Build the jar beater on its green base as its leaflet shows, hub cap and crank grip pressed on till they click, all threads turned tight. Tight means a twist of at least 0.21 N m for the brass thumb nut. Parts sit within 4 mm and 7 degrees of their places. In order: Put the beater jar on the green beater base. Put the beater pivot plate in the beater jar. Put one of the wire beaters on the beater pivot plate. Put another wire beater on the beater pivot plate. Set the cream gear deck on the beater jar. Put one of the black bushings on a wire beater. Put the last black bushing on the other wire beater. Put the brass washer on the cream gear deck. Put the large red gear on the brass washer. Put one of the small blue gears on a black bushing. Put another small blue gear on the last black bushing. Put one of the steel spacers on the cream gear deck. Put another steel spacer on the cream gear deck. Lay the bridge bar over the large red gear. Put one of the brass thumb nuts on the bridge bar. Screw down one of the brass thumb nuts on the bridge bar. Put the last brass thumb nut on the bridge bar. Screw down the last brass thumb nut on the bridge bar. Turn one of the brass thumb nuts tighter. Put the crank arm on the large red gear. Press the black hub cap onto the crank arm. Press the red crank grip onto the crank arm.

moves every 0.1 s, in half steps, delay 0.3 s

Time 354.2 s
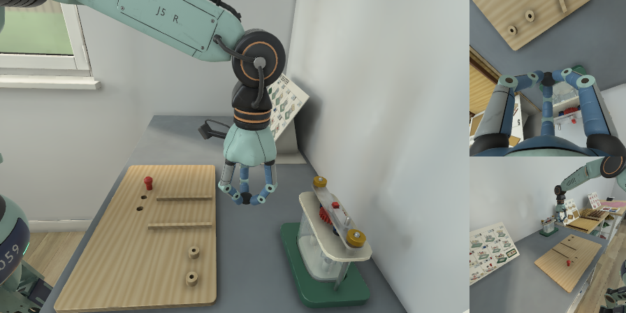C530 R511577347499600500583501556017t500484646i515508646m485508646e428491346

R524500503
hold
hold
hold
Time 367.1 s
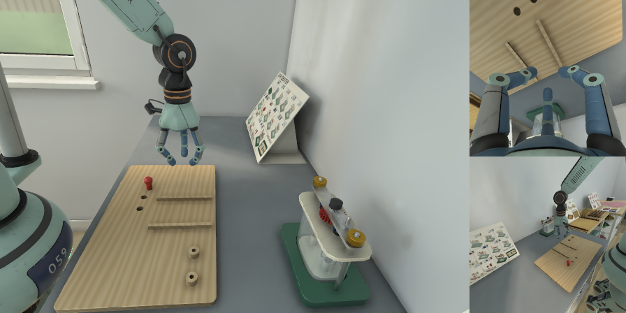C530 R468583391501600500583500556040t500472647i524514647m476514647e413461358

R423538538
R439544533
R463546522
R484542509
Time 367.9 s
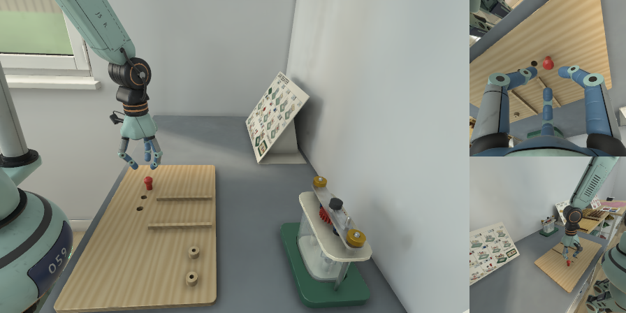C530 R439598406500600500583500556040t500472647i524514647m476514647e410462368

hold
hold
hold
R502524500
R502550500
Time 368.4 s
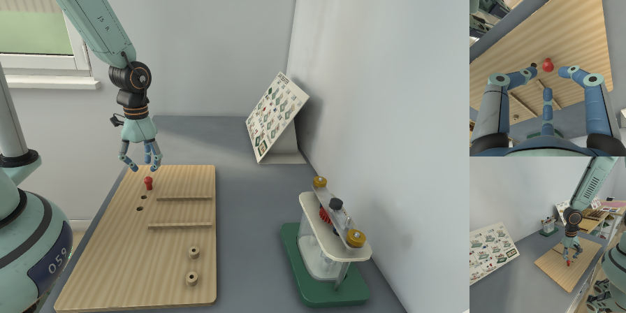C530 R439599406500600500583500556040t500472647i524514647m476514647e410463369

R502562502
R502560502
R500552500
R500540498
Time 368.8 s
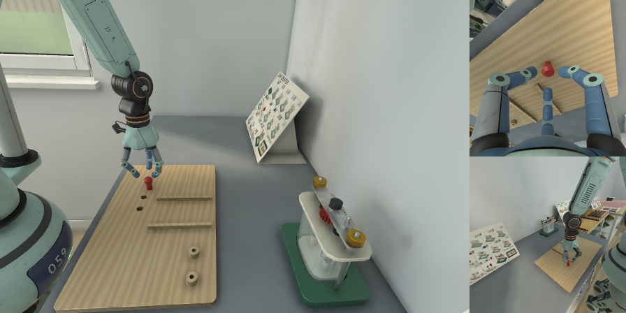C530 R439606406500600500583500556040t500472647i524514647m476514647e414465372

R500522500
hold
R500500500
hold
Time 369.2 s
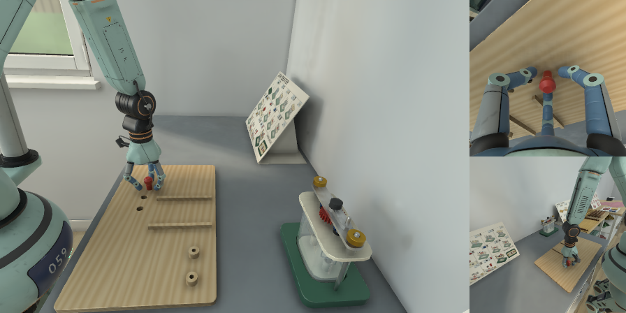C530 R440616406499600500583500556040t500472647i524514647m476514647e421472380

Rt500512500i489494500m511493500
hold
Rt500512500i489493500m512493500
Rt500503499i496497498m505497498
Rt500510496i488493493m513493493
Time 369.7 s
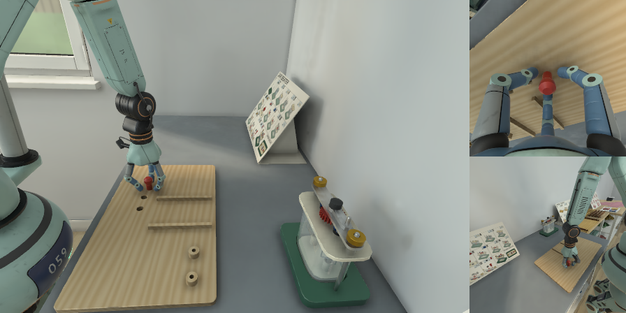C530 R440617406500600500583500556031t500477647i521512647m479512647e422472381

Rt500517491i479488486m521488486
Rt500522488i474486482m525486482
Ri475486483
Ri476487484
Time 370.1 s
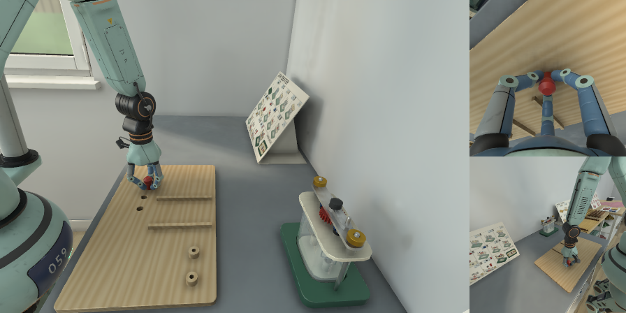C530 R440617406500600500583500556013t500485646i513507646m488507646e422472381

Rt500519489m524485482
hold
hold
R512476492
R528452483
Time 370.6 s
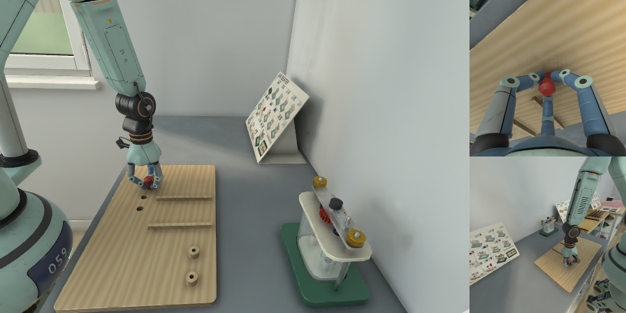C530 R440617406500600500583500556012t500486646i512507645m488507646e422472381

R549448469
R567452458
R582456453
R585462449
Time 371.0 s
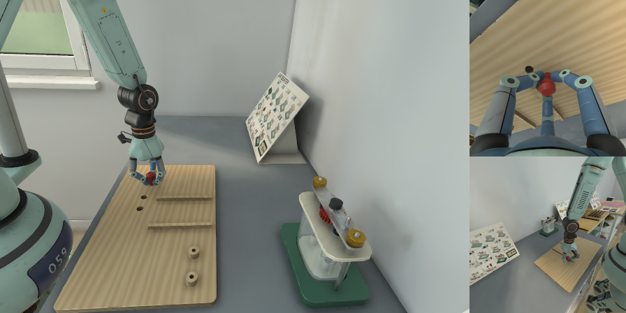C530 R444610403500600500583500556012t500486646i512507645m488507646e420469376

R585466449
R587466447
R585466447
R585468447
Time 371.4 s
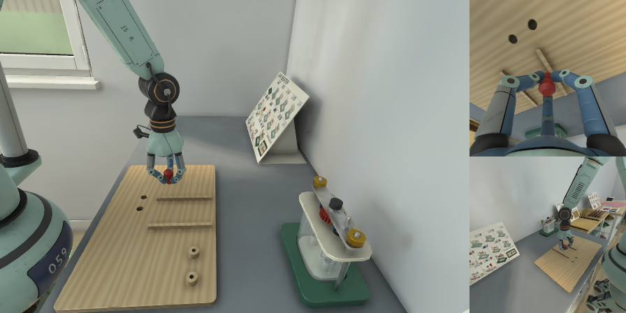C530 R461601393499600501583500556012t500486646i512507645m488507646e420466366

R587468447
R587468447
R585468449
R585468449
